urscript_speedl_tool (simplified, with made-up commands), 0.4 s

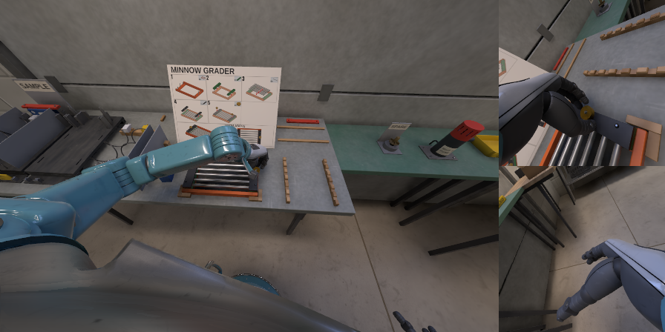R 425 586 -61, 6 49 87, 86 42 -29, 96, tips 15 -12 123, 21 106 124, 4 106 125. L 24 473 354, 1 100 0, -64 1 -77, 34, tips 16 -22 124, 24 -71 125, 6 -71 125. Base. Head 18 52. Camera 1369, 0 79 61, 100 0 0

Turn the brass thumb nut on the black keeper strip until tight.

right: speedl(in_tool([0.000, 0.000, 0.000, 0.00, 0.00, 0.00]), a=5)
right: rq_move(0)
right: set_thumb([0.000, 0.000, 0.000])
right: set_index([0.000, 0.000, 0.000])
right: set_middle([0.000, 0.000, 0.000])
left: speedl(in_tool([0.000, 0.000, 0.000, 0.00, 0.00, -0.03]), a=5)
left: rq_move(189)
left: set_thumb([-0.002, -0.012, 0.000])
left: set_index([0.000, 0.012, 0.000])
left: set_middle([0.000, 0.012, 0.000])
set_base([0.000, 0.000, 0.000])
set_head([0.00, 0.00])
